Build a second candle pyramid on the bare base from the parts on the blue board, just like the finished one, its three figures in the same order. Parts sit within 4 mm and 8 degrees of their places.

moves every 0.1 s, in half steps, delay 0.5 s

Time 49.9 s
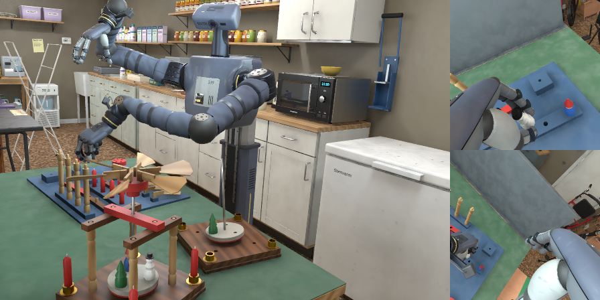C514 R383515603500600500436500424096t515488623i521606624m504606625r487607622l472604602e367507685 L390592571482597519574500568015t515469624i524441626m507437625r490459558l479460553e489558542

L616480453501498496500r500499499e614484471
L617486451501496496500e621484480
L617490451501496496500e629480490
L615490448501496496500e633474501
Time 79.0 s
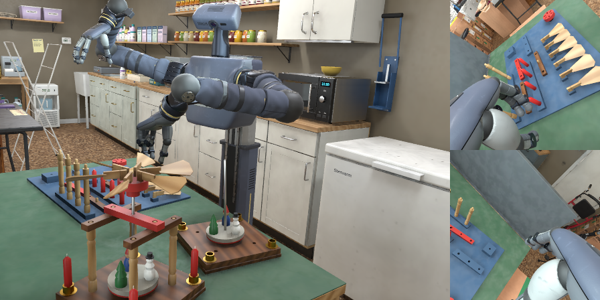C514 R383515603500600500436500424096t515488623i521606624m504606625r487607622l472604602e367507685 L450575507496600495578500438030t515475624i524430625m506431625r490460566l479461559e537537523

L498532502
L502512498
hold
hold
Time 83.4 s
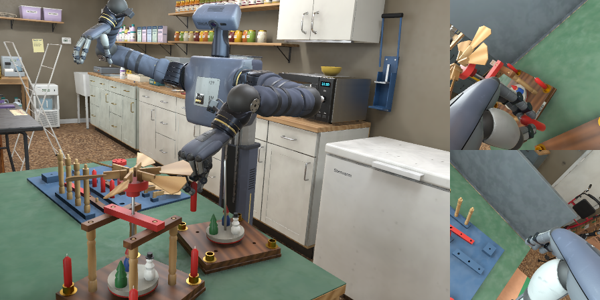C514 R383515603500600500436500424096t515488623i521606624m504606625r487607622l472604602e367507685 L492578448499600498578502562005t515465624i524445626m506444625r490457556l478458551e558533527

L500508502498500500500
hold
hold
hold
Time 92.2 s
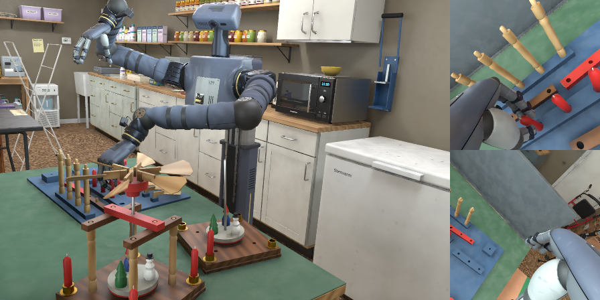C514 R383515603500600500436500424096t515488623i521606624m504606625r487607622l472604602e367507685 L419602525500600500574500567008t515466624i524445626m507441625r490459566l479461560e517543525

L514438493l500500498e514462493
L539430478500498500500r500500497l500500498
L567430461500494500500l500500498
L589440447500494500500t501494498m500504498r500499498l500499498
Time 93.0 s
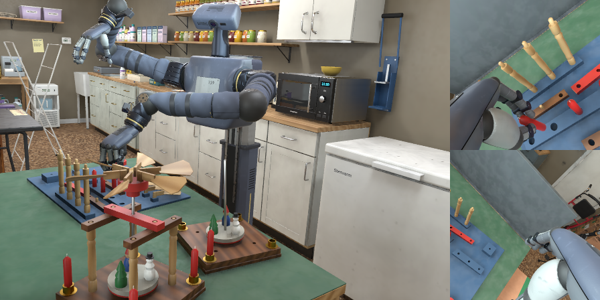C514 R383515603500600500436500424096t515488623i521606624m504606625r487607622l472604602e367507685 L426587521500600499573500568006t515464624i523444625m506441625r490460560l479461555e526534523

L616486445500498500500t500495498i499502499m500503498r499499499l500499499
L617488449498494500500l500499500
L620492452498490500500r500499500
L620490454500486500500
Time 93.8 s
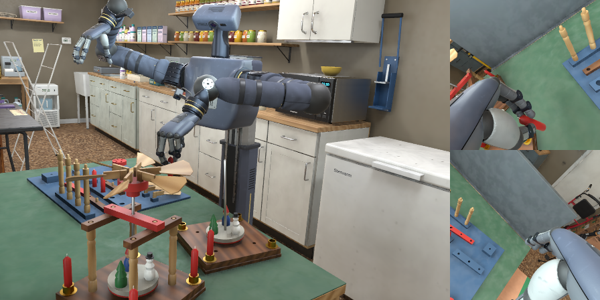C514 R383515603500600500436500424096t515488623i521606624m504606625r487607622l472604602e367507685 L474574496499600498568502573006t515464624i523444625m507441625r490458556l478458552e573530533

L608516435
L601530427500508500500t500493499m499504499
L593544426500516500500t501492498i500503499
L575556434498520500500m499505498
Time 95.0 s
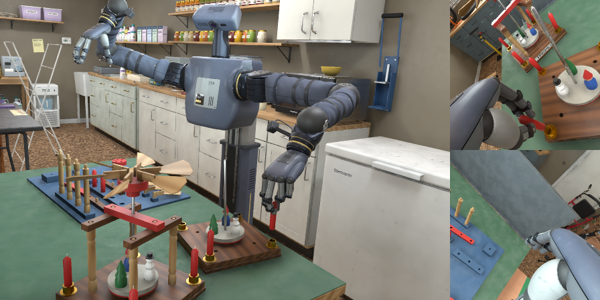C514 R383515603500600500436500424096t515488623i521606624m504606625r487607622l472604602e367507685 L534590460499600497568503573005t515464624i524445625m506442625r490457556l478458551e591531546

L500500502496500501500
L501502504491500504500
L501506504
L502510502
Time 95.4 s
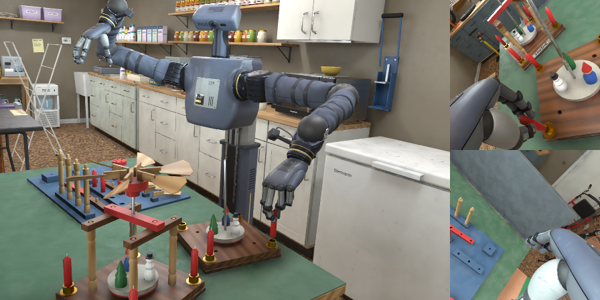C514 R383515603500600500436500424096t515488623i521606624m504606625r487607622l472604602e367507685 L534592460499600497568503573006t515464624i524445625m506442626r490457556l478458551e591531546

L500512500
L498510500
L498510500
L500510500
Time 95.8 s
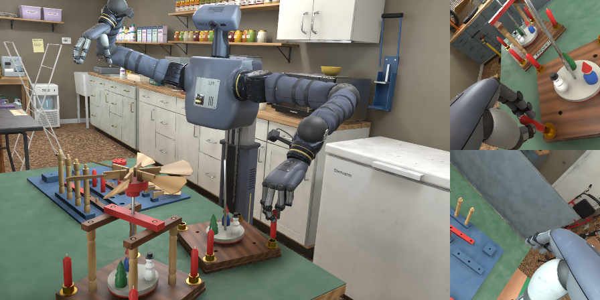C514 R383515603500600500436500424096t515488623i521606624m504606625r487607622l472604602e367507685 L534592461498600493568507573006t515464624i524445625m506442625r490457557l478458552e592531548

L502510500
L500510500
L500510500
L500510500
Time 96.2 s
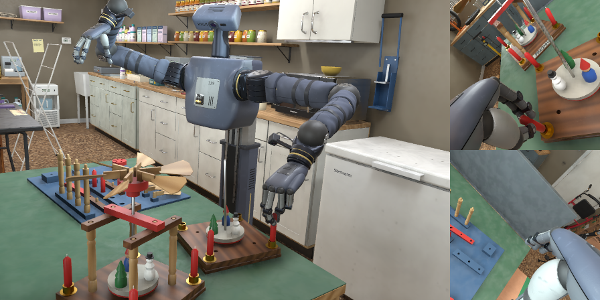C514 R383515603500600500436500424096t515488623i521606624m504606625r487607622l472604602e367507685 L534594461497600493568507573006t515464624i524445625m506442625r490457557l478458552e592531547

hold
hold
hold
hold
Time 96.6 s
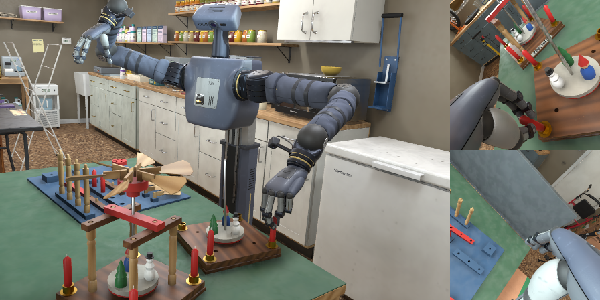C514 R383515603500600500436500424096t515488623i521606624m504606625r487607622l472604602e367507685 L534597461497600493568507573006t515464624i524445625m506442625r490457557l478458552e591531547

Lt500497499i499501499m500502499
Lt500501500i500500501m500501500
Lt500502500i500498500m500498500
Lt500503500i500497500m500497500
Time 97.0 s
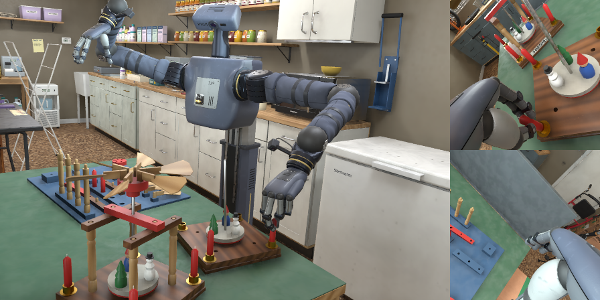C514 R383515603500600500436500424096t515488623i521606624m504606625r487607622l472604602e367507685 L534598461497600493568507573005t515464624i524445625m506442625r490457557l478458552e591532547

Lt500503500i500495500m500496500
Lt500507500i500489500m500492500r500500502l500501501
Lm500494500r500502503l500502503
Lr500501503l501503504
Lr501503504
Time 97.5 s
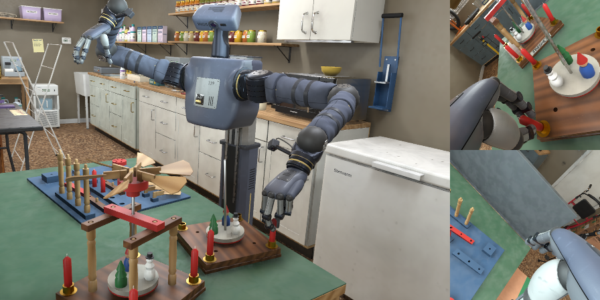C514 R383515603500600500436500424096t515488623i521606624m504606625r487607622l472604602e367507685 L534598461497600493568507573009t515466624i524444625m506440625r490457557l478458552e591532547

Lr501502504l501502503
L500490500l500500502
L502470502r500500502l500500502
L499450506r499500502
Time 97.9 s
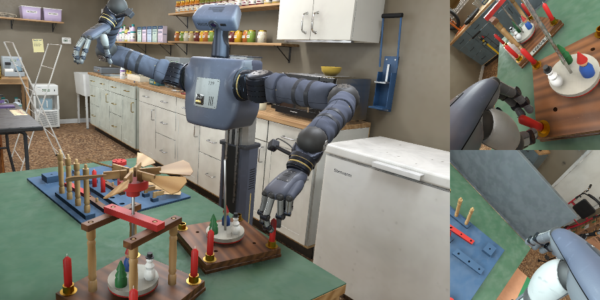C514 R383515603500600500436500424096t515488623i521606624m504606625r487607622l472604602e367507685 L534598461497600493568507573024t515473624i524433625m506433625r490459560l478460554e591532547

L498438510l500500502
L481432521t500501500i500499500m500499500r500499501
L455428542r500499501l500499501
L430436559502498498500m500499500
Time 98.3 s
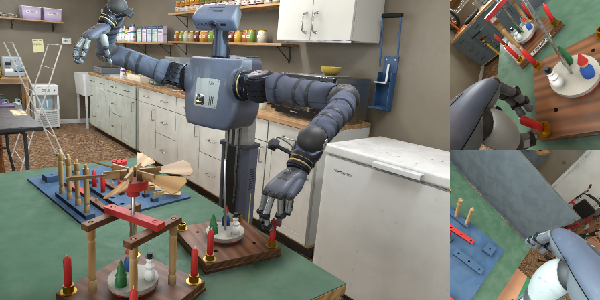C514 R383515603500600500436500424096t515488623i521606624m504606625r487607622l472604602e367507685 L534595461497600493568507573025t515473624i524433626m506433625r491461564l479462557e592531548

L414446570m500499500
L404460576502496500500t501501500i500499500m500499500
L400472577502492500500
L398482579504490501500e470500469
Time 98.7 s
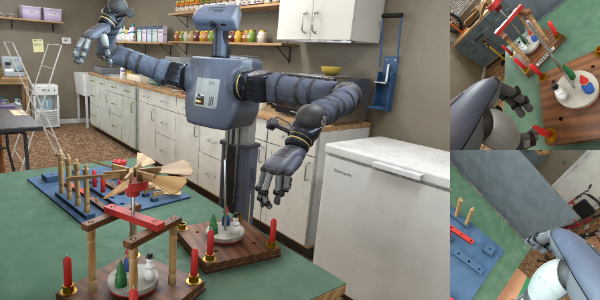C514 R383515603500600500436500424096t515488623i521606624m504606625r487607622l472604602e367507685 L529580466497600493568507573027t515474624i524432626m506432625r490460565l478461559e594529550

Re500498502 L396488578504488501500e458496458
L394494576502488498500e443498449
L391500571502488498500e426500442
L390504569504492499500e413502439
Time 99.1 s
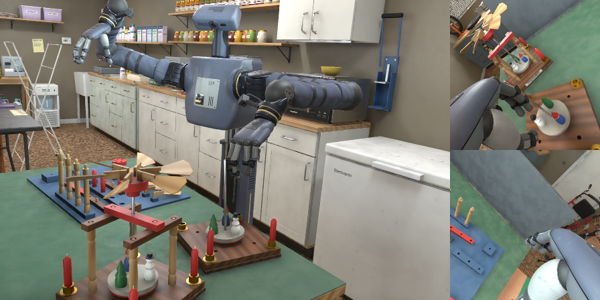C514 R383515603500600500436500424096t515488623i521606624m504606625r487607622l472604602e367507685 L509571482498600494565506575028t515475624i524431626m506431625r490460566l478461559e593529548

L388502565e402500441
L385500560502502500500e392500449
L382500557502508500500e389498456
L383502553502512500500e385498466
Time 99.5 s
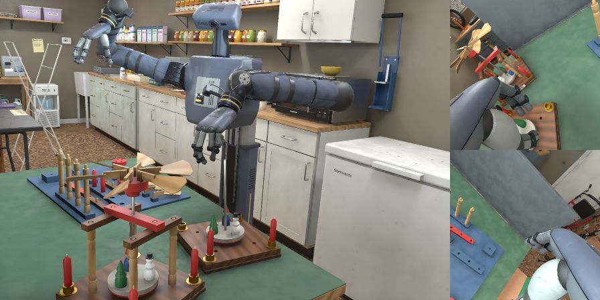C514 R383515603500600500436500424096t515488623i521606624m504606625r487607622l472604602e367507685 L486569499499600495558504581029t515475624i524431626m506431625r490460566l478461559e580529538

L381506553502514500500e384496476
L381514551502516500500
L383520549502516500500
L386530548502514500500
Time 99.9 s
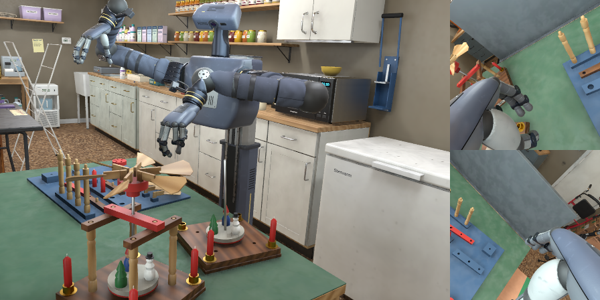C514 R383515603500600500436500424096t515488623i521606624m504606625r487607622l472604602e367507685 L461570513499600497559503580029t515475624i524431626m506431625r490460566l478461559e556529526

L388542546502512500500
L401556543500510500500e402524518
L419568534500508500500e422526520
L446568521
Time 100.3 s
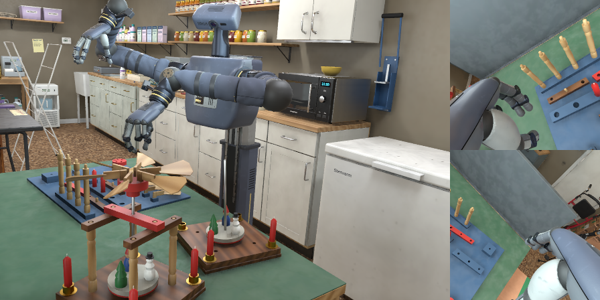C514 R383515603500600500436500424096t515488623i521606624m504606625r487607622l472604602e367507685 L434573525500600499568501573029t515475624i524431626m506431625r490460566l478461559e530529523

L478556510
L498536502
L502516498
hold
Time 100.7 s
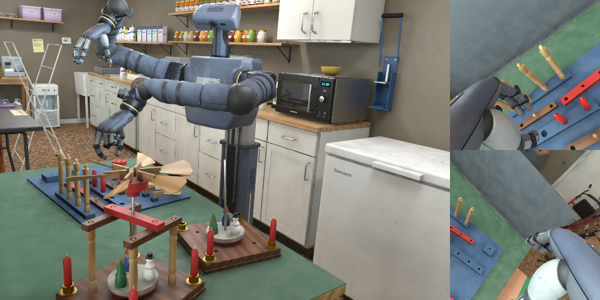C514 R383515603500600500436500424096t515488623i521606624m504606625r487607622l472604602e367507685 L412584534501600500574499567029t515475624i524431626m506431625r490460566l478461559e508535526

hold
hold
L500518500
L502536500
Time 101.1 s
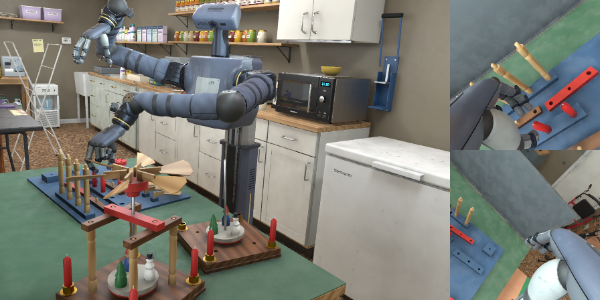C514 R383515603500600500436500424096t515488623i521606624m504606625r487607622l472604602e367507685 L409593536500600500574500567029t515475624i524431626m506431625r490460566l478461559e505539528

L502542500
L500536500t500497500i500505500m500504500
L500522500t500496500m500505500
Li500506500m500505500
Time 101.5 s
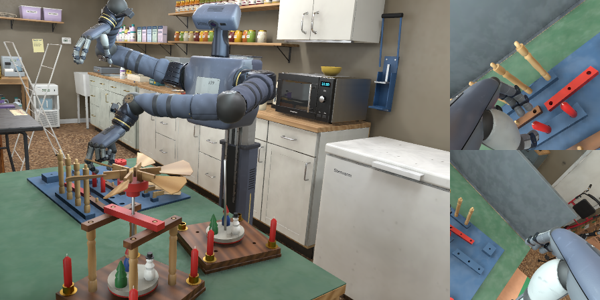C514 R383515603500600500436500424096t515488623i521606624m504606625r487607622l472604602e367507685 L409594535500600500574500567029t515475624i524431626m506431625r490460566l478461559e505540528

Lt500497500i500506500m500505500
Lt500497500i500506500m500505500
Lt499497500i500506500m500505500
Lt499497500i500506500m500505500
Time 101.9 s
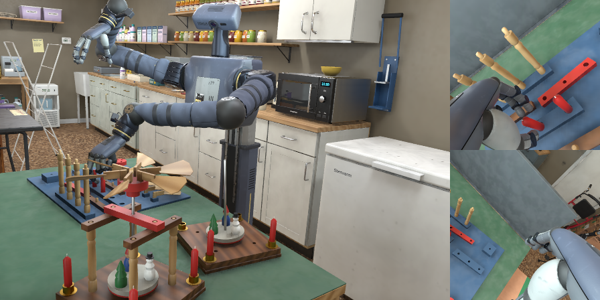C514 R383515603500600500436500424096t515488623i521606624m504606625r487607622l472604602e367507685 L409602536500600500574500567024t515473624i524434626m506434625r490460566l478461559e505545529

Lt500497500i500506500m500505500
Lt500496501i500506500m500505500
Lt500498500i500505499m500505500
Li499503499m500501499
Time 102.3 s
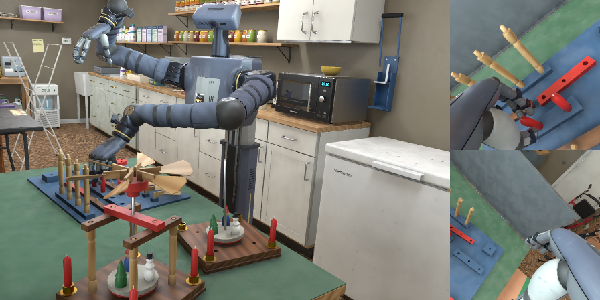C514 R383515603500600500436500424096t515488623i521606624m504606625r487607622l472604602e367507685 L409602536500600500574500567014t515470624i524441626m506440625r490460566l478461559e505545529

Lt501493497i499503498m500502498r500500499l501500499
Lt502488496i498504498m500503497r500500497l501500497
hold
L500498500t501493499m500504499r500500497
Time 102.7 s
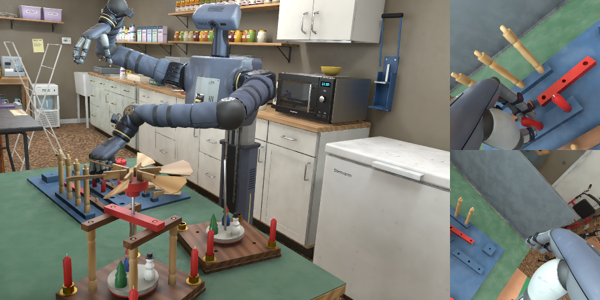C514 R383515603500600500436500424096t515488623i521606624m504606625r487607622l472604602e367507685 L409602535500600500574500567007t515468625i524447626m506445626r490460566l478461559e505545529

L500486500r500500497l501500498
L500472500l500499498
L505452497t501493498i499504499r500500497l500500498e510470492
L514436491l500499498e517464489
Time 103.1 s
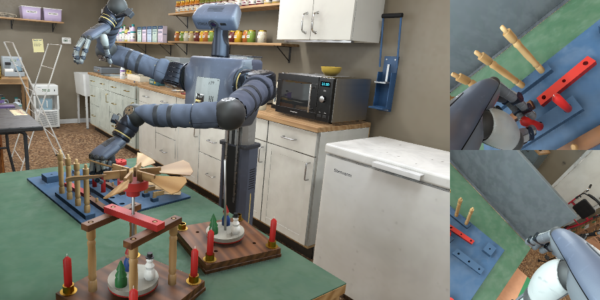C514 R383515603500600500436500424096t515488623i521606624m504606625r487607622l472604602e367507685 L409602535500600500574500567006t515466624i524447626m507444625r490460563l479461557e505545529

L537426469e543460482
L562426448500498500500r500499498l500499498e570460478
L582434431e586462479
L592448423500498500500t501492498m499504498l500499499
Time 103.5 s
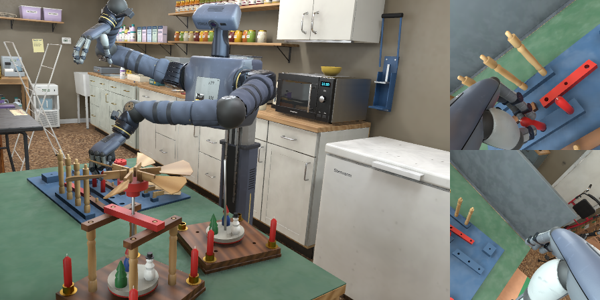C514 R383515603500600500436500424096t515488623i521606624m504606625r487607622l472604602e367507685 L410596535500600500574500567006t515467625i524447626m507445626r490460560l479460555e506541528

L596464420498496500500t501491497i499505498m499505497r500499499l500499499
L596474420498496500500t501490497
L599484418r500499499e597490506
L599488417500498500500t501492498i499504499m500503499r499499499
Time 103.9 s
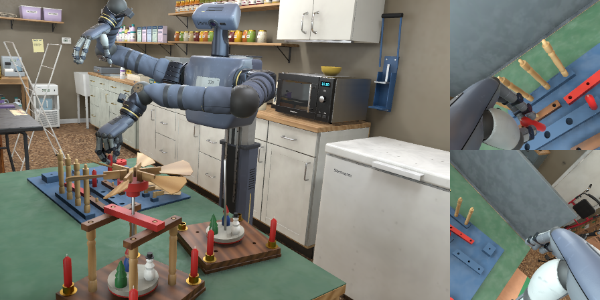C514 R383515603500600500436500424096t515488623i521606624m504606625r487607622l472604602e367507685 L422580525500600499573501568006t515467624i524447626m507445626r490459558l478459552e520533524

L599494417498496500500t501493498
L601506417498496500500
L597522418500496500500
L592538423500496500500r500500501
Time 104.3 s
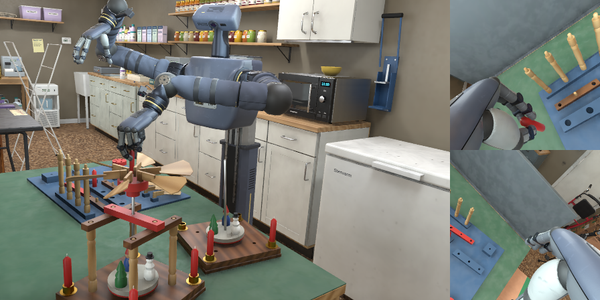C514 R383515603500600500436500424096t515488623i521606624m504606625r487607622l472604602e367507685 L443574507500600498572501570005t515467624i524447626m506445625r490458557l478458552e542530523

L577556434498496500500t501492498m500504498e549510520
L559566451t501491498i499505498m500505498r500499500e534506515
L534560472t501490497r500499499e515508507
L512546490e504514503
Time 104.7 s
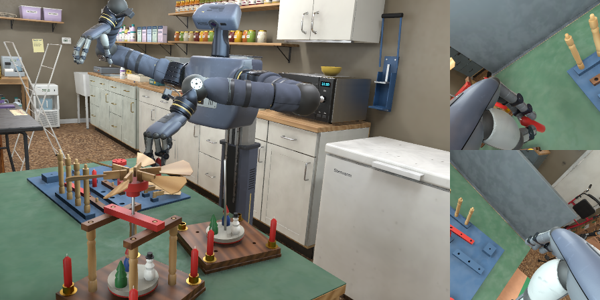C514 R383515603500600500436500424096t515488623i521606624m504606625r487607622l472604602e367507685 L465575488499600498570502572006t515467624i524447626m506445625r490458557l478458551e561531527

L500526498t502492498i499504499e498508500
L498508502t501494498i499503499m500504498e500500500
hold
hold
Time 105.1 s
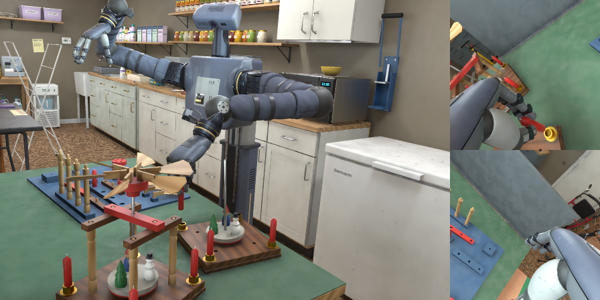C514 R383515603500600500436500424096t515488623i521606624m504606625r487607622l472604602e367507685 L478588477499600497569502573005t514467624i524448626m506445625r490457557l478458551e568533531

Lt501493498r500500501
L500500498502500502500
L501502496505500507500
L500506498
